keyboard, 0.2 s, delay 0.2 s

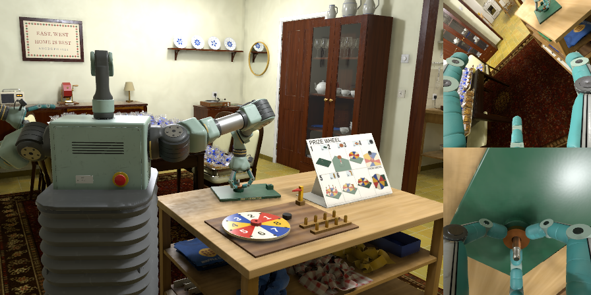R 87 539 1695, 0 100 1, 39 1 -92, 30, tips 0 -24 132, 19 10 131, -21 10 131. L -718 255 1608, 82 35 46, 41 21 -89, 142, tips 0 82 147, 71 -41 147, -71 -41 147. Base. Camera 572, 0 20 98, 100 -2 0

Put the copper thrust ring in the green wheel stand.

R> z2 thumb 0 -5 1 index 5 4 2 middle -6 4 2
